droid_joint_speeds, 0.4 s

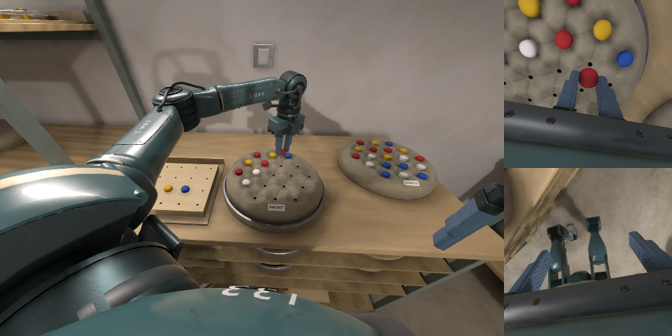R joints 119 44 -87 122 -60 98 -99, 323 -141 272, 0 0 -100, 0 -100 0, 110. L joints 94 39 -88 74 -88 95 -78, 556 257 144, -1 0 -100, 92 -39 -1, 26. Torso joints 355. Base. Head 36 40. Camera 98 50 473, 62 45 -64, 59 -80 0

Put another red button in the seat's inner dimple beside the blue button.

[0.00, 0.00, 0.00, 0.00, 0.00, 0.00, 0.00, 0.00, -0.01, -0.02, 0.00, -0.03, 0.00, 0.00, -0.01, 1.00, 0.000, 0.000, 0.000, 0.000, 0.00, 0.00]
